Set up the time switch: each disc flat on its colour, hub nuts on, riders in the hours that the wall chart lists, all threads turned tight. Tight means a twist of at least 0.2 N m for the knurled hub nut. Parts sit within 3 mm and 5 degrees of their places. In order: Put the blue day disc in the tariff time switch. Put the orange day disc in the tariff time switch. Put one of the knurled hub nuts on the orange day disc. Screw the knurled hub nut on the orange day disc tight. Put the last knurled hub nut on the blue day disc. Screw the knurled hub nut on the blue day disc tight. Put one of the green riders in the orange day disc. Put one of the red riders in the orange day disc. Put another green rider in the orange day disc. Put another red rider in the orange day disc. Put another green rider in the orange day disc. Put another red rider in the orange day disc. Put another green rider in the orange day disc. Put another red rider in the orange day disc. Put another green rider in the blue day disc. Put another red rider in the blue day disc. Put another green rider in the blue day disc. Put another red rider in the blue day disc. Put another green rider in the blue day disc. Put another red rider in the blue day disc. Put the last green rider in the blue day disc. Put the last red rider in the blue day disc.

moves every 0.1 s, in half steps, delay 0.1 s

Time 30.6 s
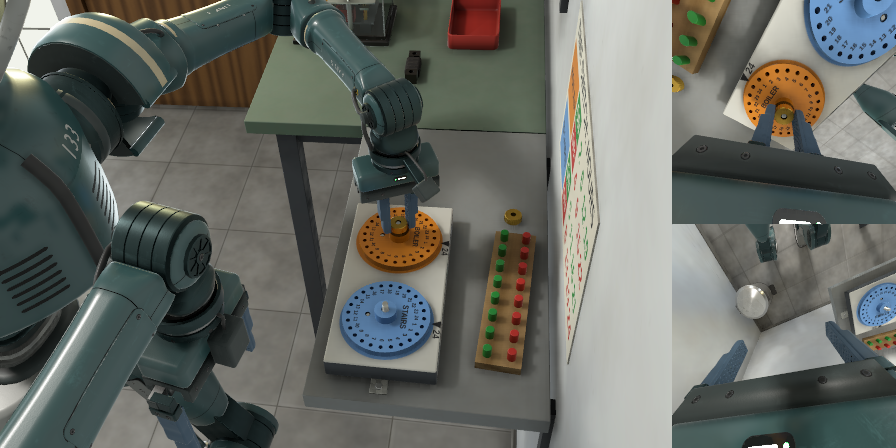C546 R452660352500600500537500593110e418619286 L501702447500600501400500497025e463644511

L502500501500608500500
L502500501500608500500
L502500501500608500500
L500500500500608500500
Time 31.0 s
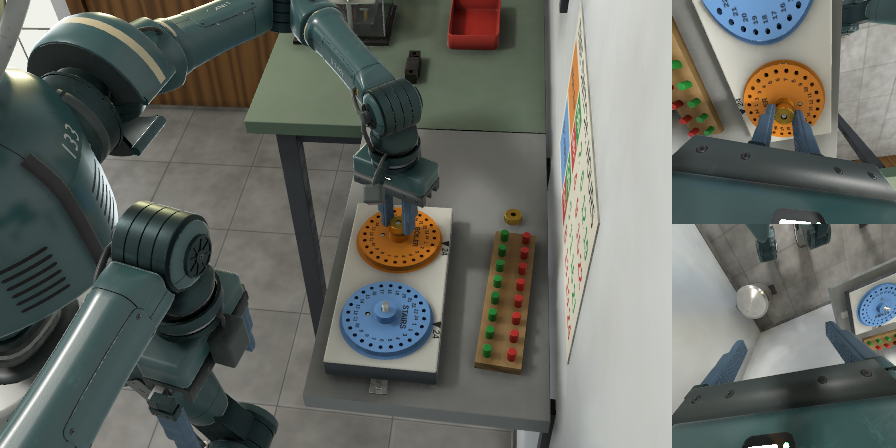C546 R452660352500600500537500593110e418618286 L501702447501600500430500571025e463643511

L500500500500608500500
L500500500500610500500
L502500501502608501500
L502500501502608501500
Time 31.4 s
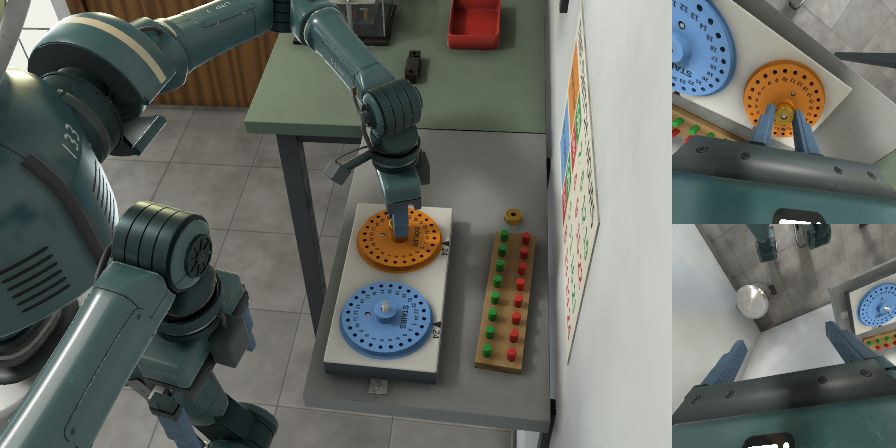C546 R452660352500600500537500593110e418618286 L501702447501600500495500600025e463643511

L502500501500608500500
L500502500500602500510
L500502500500564500508
hold
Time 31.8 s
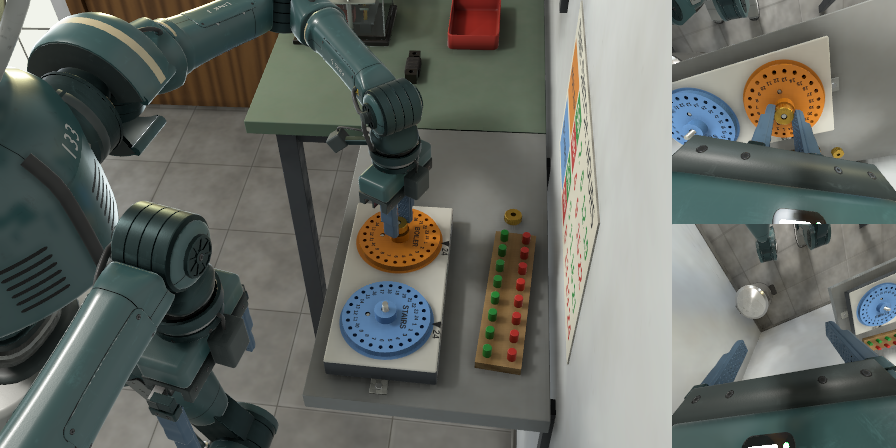C546 R452660352500600500537500593110e418618286 L501702447501600500568499574028e463643511

L500500500
L500500500500492500500
L500500500500454500500
L500500500500414500500e499496502
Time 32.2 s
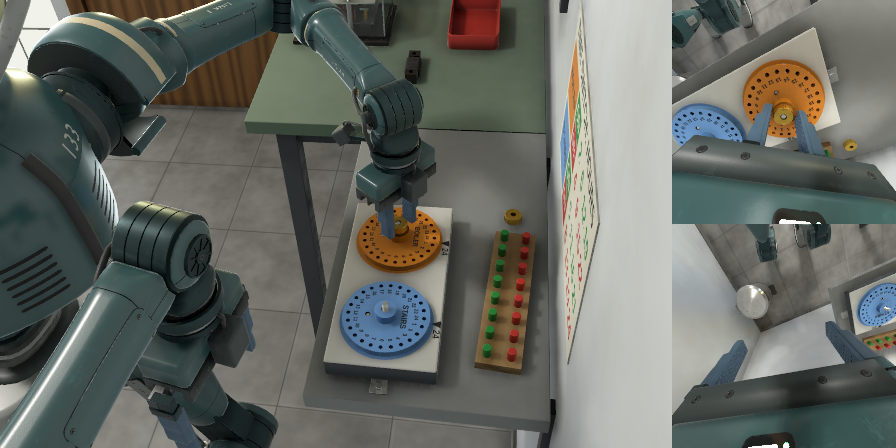C546 R452660352500600500537500593110e418618286 L501702447500600500573500568033e463643511

L500500500500396500500
L500498500500392500500
L500500500500392500500
L500500500500392500500
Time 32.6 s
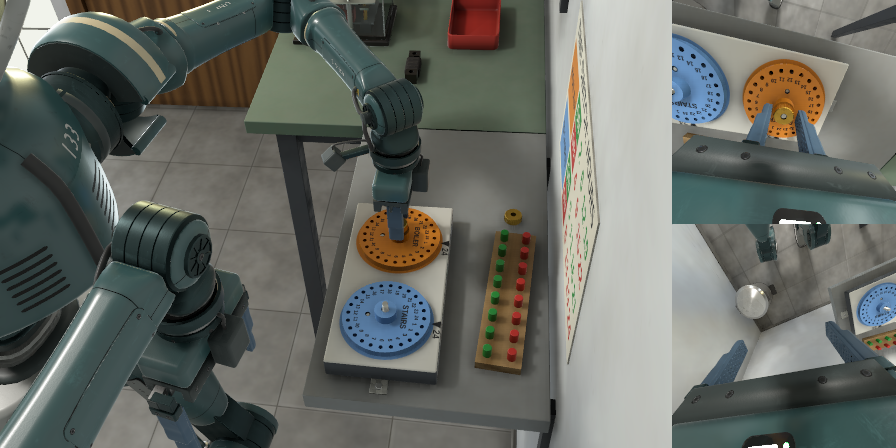C546 R452660352500600500537500593110e418618286 L501702447500600500499500600033e463643511

L500500500500390500500
L500500500500390500500
L500500500500392500500e499498502
L500500500500392500500
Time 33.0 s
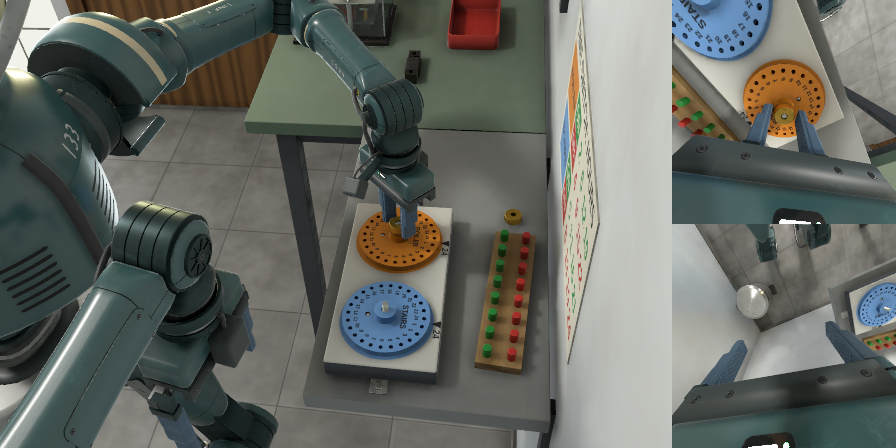C546 R452660352500600500537500593110e418619286 L501702447500600500426500567033e463644511

L500500500501392498500
L500500500500392500500
L500500500500392500500
L500500500500392500500
